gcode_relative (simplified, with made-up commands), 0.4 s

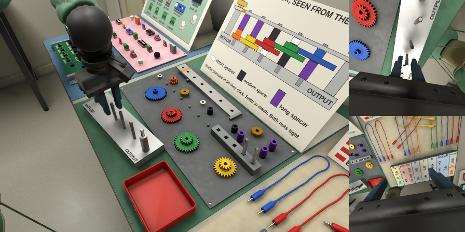R 659 -479 282, 0 0 -100, 0 -100 0, 110. L 508 62 64, 0 0 -100, -98 -17 0, 23. Camera 421 -437 485, 34 63 -70, 86 -51 -4

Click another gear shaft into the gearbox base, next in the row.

T1 G91 G1 X-0.5 Y0.1 Z0.4
T2 G91 G1 X11.1 Y-15.2 Z33.6
